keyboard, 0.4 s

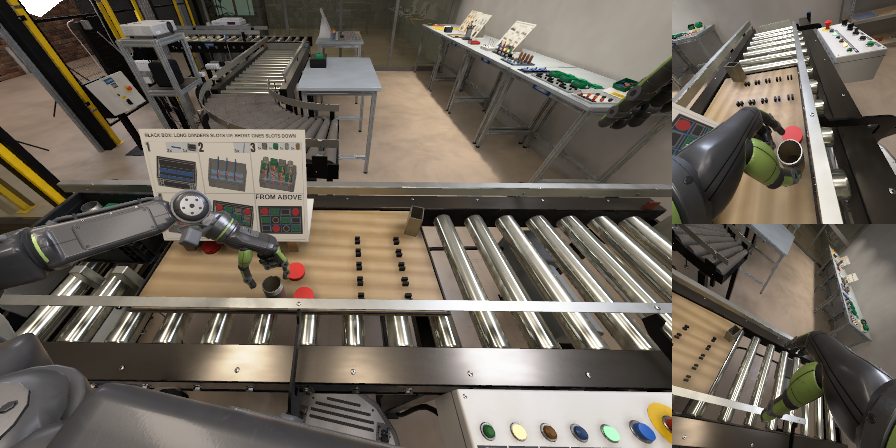R 356 121 245, 0 100 0, 18 0 98, 96, tips 15 -12 123, 21 106 124, 4 106 125, -13 107 122, -28 104 102. L -157 471 265, 13 91 -40, -96 1 -30, 40, tips 15 -9 124, 15 -84 125, 6 -44 74, -10 -40 66, -21 -39 59. Base. Head 10 47. Camera 556, 0 73 68, 100 0 0

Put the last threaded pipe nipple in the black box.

L> f16 w1
